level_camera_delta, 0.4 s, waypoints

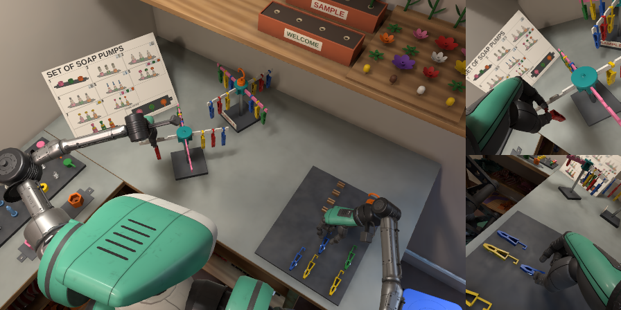R 285 1120 479, -15 96 -22, -85 -1 52, 10, tips 15 29 124, 15 64 126, 7 43 74, -10 40 66, -21 39 59. L -255 972 742, 5 100 -1, 25 -2 -97, 0, tips 15 -37 124, 16 -59 125, 7 -45 63, -10 -43 56, -22 -42 50. Base. Camera 1181, 0 82 58, 100 0 0

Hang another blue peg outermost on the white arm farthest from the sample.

R501514500500500499499t500500500i500500500m500500500r500500500l500500500 L497512509500500501500t502488496i502512496m500500500r500501500l501500500 B500500500
